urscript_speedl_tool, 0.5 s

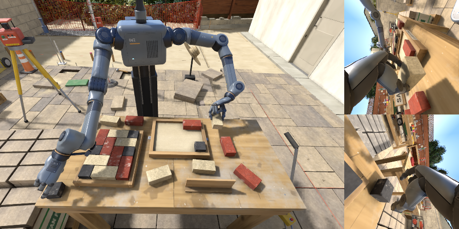R -494 675 274, -59 80 -9, 2 -11 -99, 50, tips 17 1 123, 28 92 125, 6 44 75, -13 40 66. L 303 650 682, -5 73 -68, 99 10 3, 32, tips 16 -13 124, 26 -78 125, 6 -45 64, -13 -42 57. Base. Camera 759, 3 68 73, 100 -4 0

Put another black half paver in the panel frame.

speedl(in_tool([0.000, 0.000, 0.000, 0.00, 0.00, 0.00]), a=5) # right
rq_move(122) # right
set_thumb([0.000, 0.000, 0.000]) # right
set_index([0.000, 0.000, 0.000]) # right
set_middle([0.000, 0.000, 0.000]) # right
set_ring([0.000, 0.000, 0.000]) # right
speedl(in_tool([-0.083, -0.161, 0.061, -0.06, -0.01, -0.07]), a=5) # left
rq_move(211) # left
set_thumb([0.000, 0.000, 0.000]) # left
set_index([0.000, 0.000, 0.000]) # left
set_middle([0.000, 0.000, 0.000]) # left
set_ring([0.000, 0.000, 0.000]) # left
set_base([0.000, 0.000, 0.000])
